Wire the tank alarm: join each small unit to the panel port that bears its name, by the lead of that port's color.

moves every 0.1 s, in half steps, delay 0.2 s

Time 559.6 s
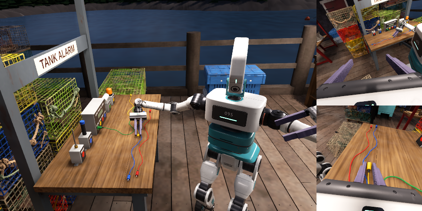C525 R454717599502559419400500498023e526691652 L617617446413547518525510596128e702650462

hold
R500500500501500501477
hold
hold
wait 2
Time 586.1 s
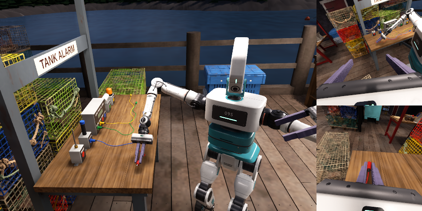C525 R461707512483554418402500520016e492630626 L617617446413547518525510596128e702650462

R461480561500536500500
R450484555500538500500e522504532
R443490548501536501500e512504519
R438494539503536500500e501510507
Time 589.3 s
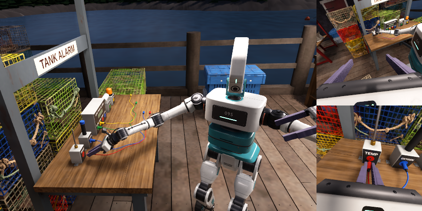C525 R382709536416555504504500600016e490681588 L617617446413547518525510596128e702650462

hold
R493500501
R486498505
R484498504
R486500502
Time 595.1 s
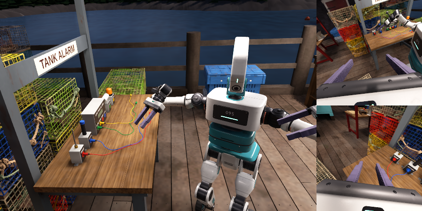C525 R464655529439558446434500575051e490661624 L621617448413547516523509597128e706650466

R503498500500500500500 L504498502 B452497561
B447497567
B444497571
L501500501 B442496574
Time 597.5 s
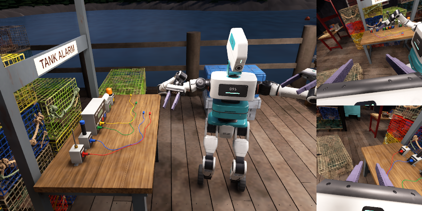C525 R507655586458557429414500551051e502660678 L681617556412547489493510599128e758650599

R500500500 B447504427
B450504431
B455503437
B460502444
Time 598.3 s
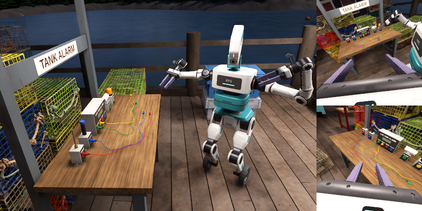C525 R502655678435557450439500580051e534660771 L652617585415547522530510595128e738650596

R499502496 L502500496 B498500494
L500502497 B503500495
B506500488
B508499480
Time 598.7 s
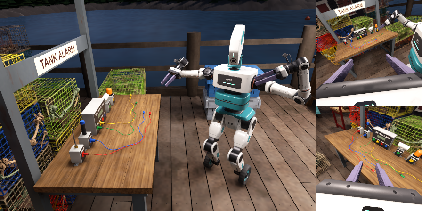C525 R504655690432557454444500583051e541661781 L649616590416547527535510593128e735649596

L496500501 B511499473
R499500501 B515500466
R499500501 B518500459
B520499452
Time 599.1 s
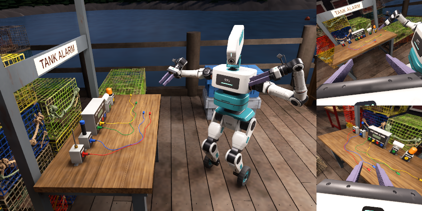C525 R499655698429557459450500587051e542661785 L637617588418547532541510590128e726650590

B523498447
B525499442
R500502500 B527499437
R501500501 B529498432
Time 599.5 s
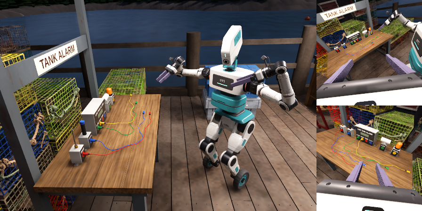C525 R493655714424557469462500592051e548660796 L615617586423547543553510584128e701650576

L499498501 B531498428
B533498425
B534497423
B534497421
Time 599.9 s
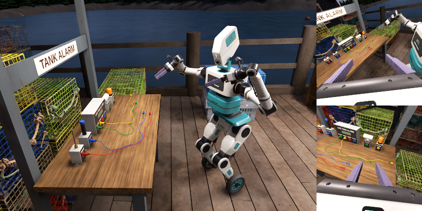C525 R487655744419557487485500599051e558660809 L575617591435547560571510569128e662650562

R500502503 B535497419
B535498418
L499500501 B535498418
B535497419
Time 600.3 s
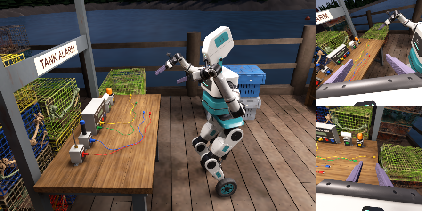C525 R488655776418557508509500600051e573660821 L536617606452547574586510550128e613649556

B535497420
B534497422
B533498425
L501500499 B531498428
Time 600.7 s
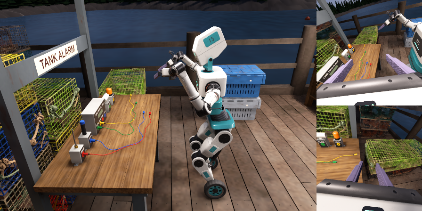C525 R497655807423557528534500594051e591660830 L501617631472547584596510526128e563649563

B529498432
B527498436
R500500500 B526499441
B524499447
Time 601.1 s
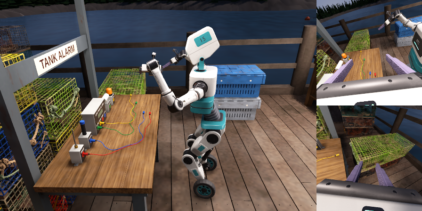C525 R512655832431557544554500584051e609660833 L477617659491547588599510505128e521650580

B521499453
B517499458
B515500465
B512500472
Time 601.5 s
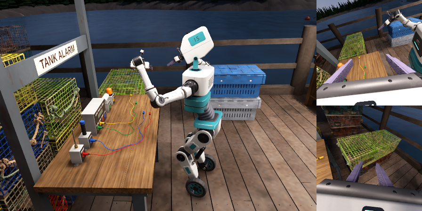C525 R523655846438557553565500576051e621660833 L464617680504547588599510490128e493650598

R499500499 L499500496 B509500479
R499500499 B506500486
R499498499500498500500 B503500493
hold
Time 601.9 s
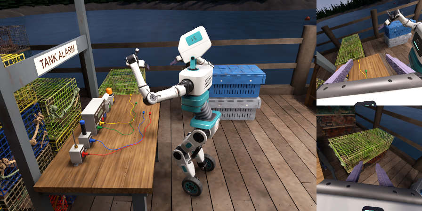C525 R533655854443557559572500569051e629660832 L458617694512547587598510481128e480650610

hold
hold
hold
L492516518500498500460
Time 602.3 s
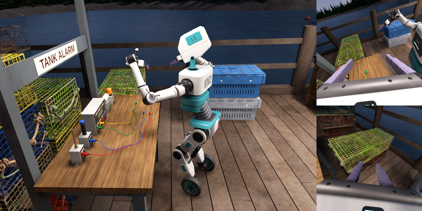C525 R533655855443557559572500569051e629660832 L458617695513547587598510480128e478650611

L485534536499498499460
L477548552499496499460
L471558563499494499460
L469564570499494499460
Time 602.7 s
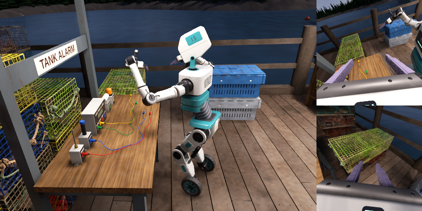C525 R533655855443557559572500569051e629660832 L455622700512547587598509482114e478651611

L468568574499494499469
L468568574497492497500
L469568573497490497500
L466568572499490499500
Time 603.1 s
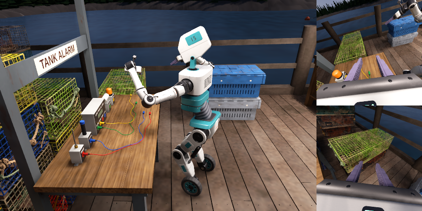C525 R533655855443557559572500569051e629660832 L448636716509549587599507486054e475656615

L466570572499492499500
L468570571497490497500
L468568571496490498500
L469568573496490498500
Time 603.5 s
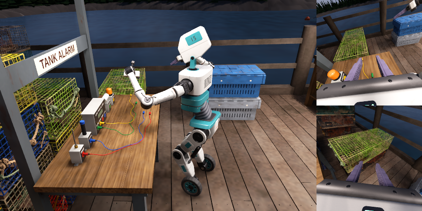C525 R533655855443557559572500569051e629660832 L441652732504550586600505492054e472662623

L469570573497490497500
L468570571499490499500
L468570571499490499500
L471570571497490497500
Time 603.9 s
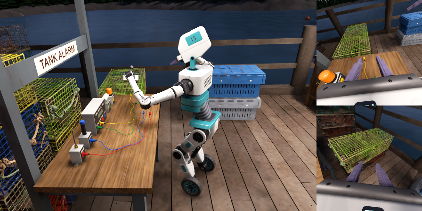C525 R533655855443557559572500569051e629660832 L435665747500552585600503498054e468667633

L471570571497490497500
L471572571497492500500
L472572570497492500500
L472572570499492499500
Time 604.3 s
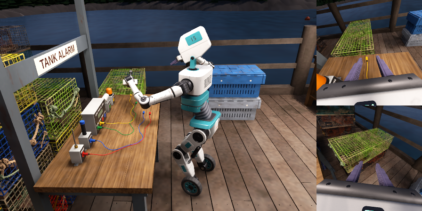C525 R533655855443557559572500569051e629660832 L427683765495554584600501506054e467672646

L472572567499492499500
L478570562499494499500
L483560552
L489546538
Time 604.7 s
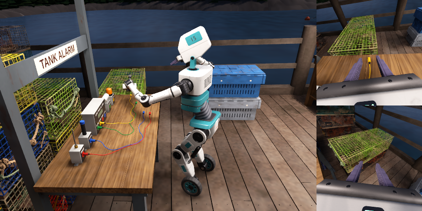C525 R533655855443557559572500569051e629660832 L421699780492556583599500510054e467677661

L492532524
L497516511
L498504504
hold
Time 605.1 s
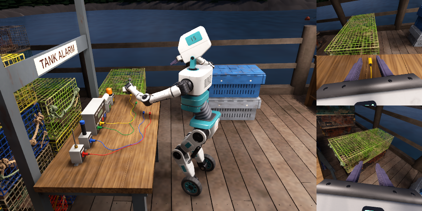C525 R533655855443557559572500569051e629660832 L419709787491556583599500511054e470679671

hold
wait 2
L500510506500500500476
L500522514
L501528516
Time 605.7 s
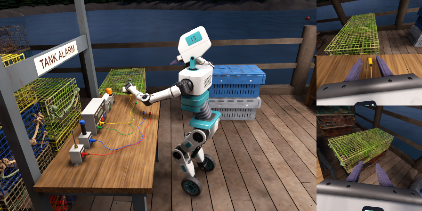C525 R533655855443557559572500569051e629660832 L419709788491556583599500511054e470679672

L501528513
L498524510
L500518508
L500514506
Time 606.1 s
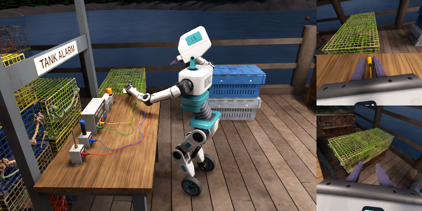C525 R533655855443557559572500569051e629660832 L419715791491556582599500511030e471680676

L500512503
L500506503
hold
hold
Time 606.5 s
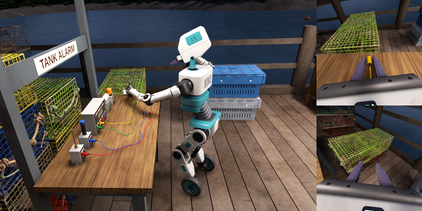C525 R533655855443557559572500569051e629660832 L419718792491556583599500511030e472681678

hold
L500502500499500501470
hold
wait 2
L499498501
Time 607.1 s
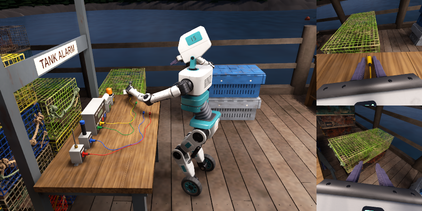C525 R533655855443557559572500569051e629660832 L419718792491556582599500511020e472681678

L499480499500498500500
L499460496500496500500
L496450487500486500500
L494452479500474500500
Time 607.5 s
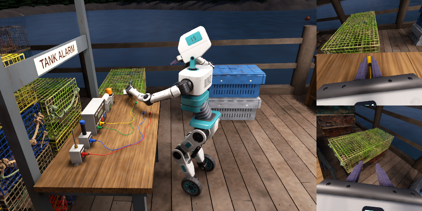C525 R533655855443558559572500569051e629660832 L419716792490556582599500512015e472681677

L494456470500468500500
L496460466501466499500
L494468462501466499500
L492476459501466499500
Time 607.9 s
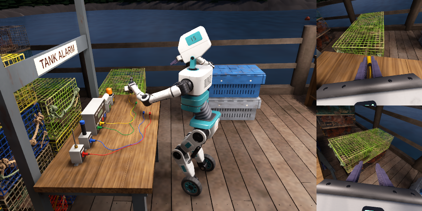C525 R533655855443557559572500569051e629660832 L418706787476556579596501529015e469678668

L492482456501464499500
L492486456499464499500
L489490456499464499500
L487492454500464500500
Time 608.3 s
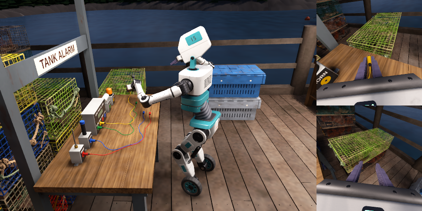C525 R533655855443557559572500569051e629660832 L416700778456556571585500553015e468678660

L489498453500464500500
L487502454500464500500
L485504454500466500500
L483508453500466500500
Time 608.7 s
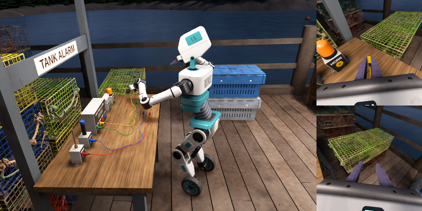C525 R533655855443557559572500569051e629660832 L414698768439556556568500574015e469680659

L482512454500464500500e498496510
L479516457500464500500e495488513
L472518461500464500500e492478515
L467522462499464499500e489468521
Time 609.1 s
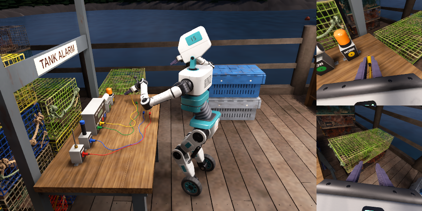C525 R533655855443557559572500569051e629660832 L411700757426556538545500589015e469681660

L461524468499466499500e491468528
L456524476500468500500e495474535
L452520484500474500500e497476538
L456516491500482500500e497476532
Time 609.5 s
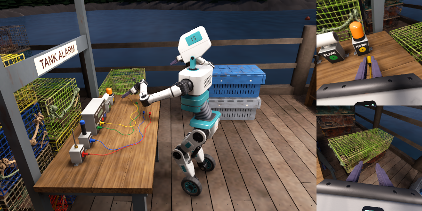C525 R533655855443557559572500569051e629660832 L403704749419556516520500598015e467676664

L462510497500492500500e496474520
L470506500500498500500e495474513
L484502501
hold
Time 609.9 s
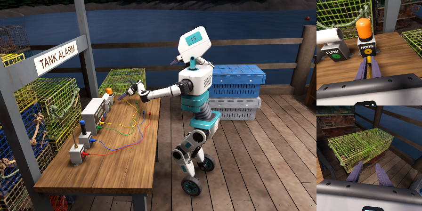C525 R533655855443557559572500569051e629660832 L394708747417556504505500600015e467670671

hold
hold
hold
L494500500
L487502498e499492501
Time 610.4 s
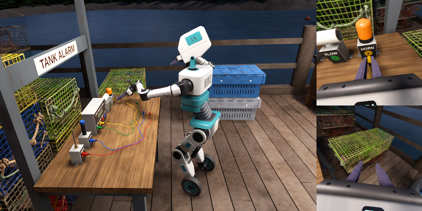C525 R533655855443557559572500569051e630660832 L391708747417556504505500600015e466668671

L486502500e497484503
L487500501e497482506
L486498502e498488507
L484500501e500490506
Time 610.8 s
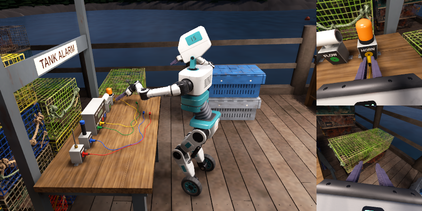C525 R533655855443557559572500569051e630660832 L389709747417556504505500600015e466666672

L482500501e498486507
L477500502e500488506
L474500502e500490506
L470500500e500490503
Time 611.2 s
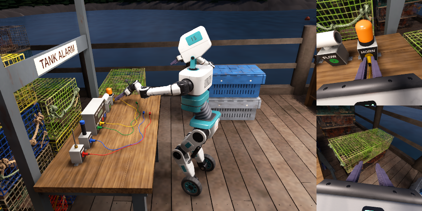C525 R534654855443557559572500569051e630660832 L387709747418557504504500600015e466663673

hold
L479500501
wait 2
L487498501
L494498500
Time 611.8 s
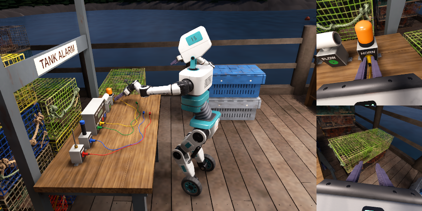C525 R534654854443557559572500569051e629660832 L386709747418557504505500600016e466661674

L499498499
L501498499
L503498500
hold
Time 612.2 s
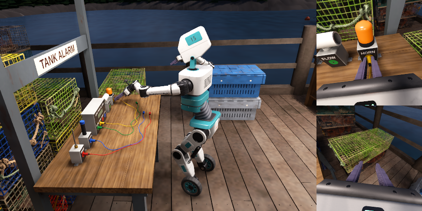C525 R533655855443558559572500569051e629660832 L386709747418557504505500600016e465662673

hold
L503498500499500501539
hold
hold
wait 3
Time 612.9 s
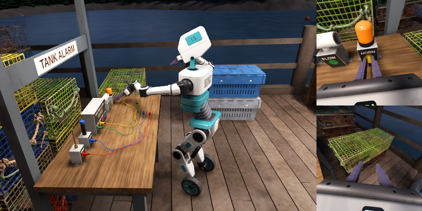C525 R533655855443557559572500569051e629660832 L386709747417556504505500600025e465662673

hold
hold
L507492499
L519474496
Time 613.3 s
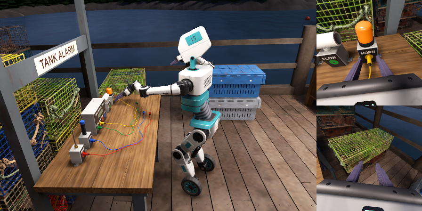C525 R533655855443557559572500569051e629660832 L386708747417556504505500600055e465662673

L531460495501510499500
L541460494501522499500
L547466492499530499500
L551474490499534499500
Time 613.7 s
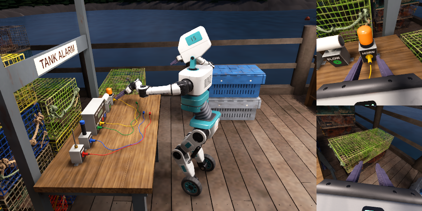C525 R533655855443557559572500569051e629660832 L390703746417556507508500600055e464659669

L551480490499536499500
L548486490499536499500
L548490490499536499500
L548494490500536497500e511486430
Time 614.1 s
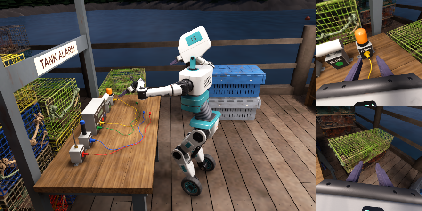C525 R533655855443557559572500569051e629660832 L403697744423557529536501593055e463657652

L547496489500536497500
L549500488499536499500
L550502489499534499500
L550506489499534499500
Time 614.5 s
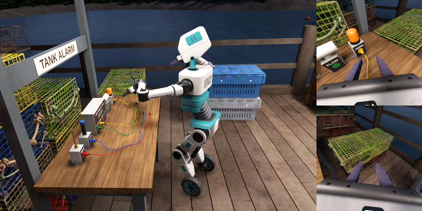C525 R533655855443557559572500569051e629661832 L413695742434557549560501580055e466654636

L551508488499536499500
L553512486500536497500
L554514488500536497500
L556522489499536499500
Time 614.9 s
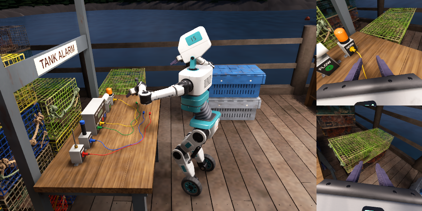C525 R533655855443557559572500569051e629661832 L425697739450558564579501561055e471654623

L554530493499532499500
L545540499499528499500e508498488
L531540507499520499500
L514534512500510500500
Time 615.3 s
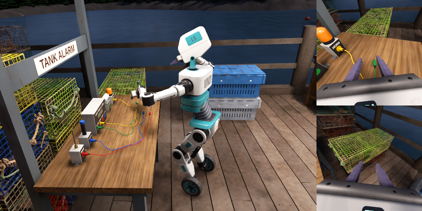C525 R533655855443557559572500569051e629661832 L437702737468559574592500539055e475654615

L505526511
hold
L501502501
L500500500
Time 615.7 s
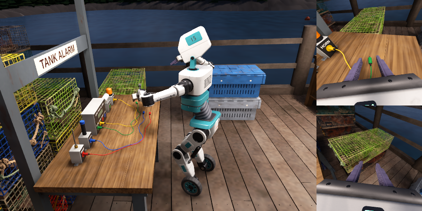C525 R533655855443557559572500569051e629660832 L440709739474559576594500533055e475655616

hold
hold
L498512507500500500475
L495522513
L495528515500498500500
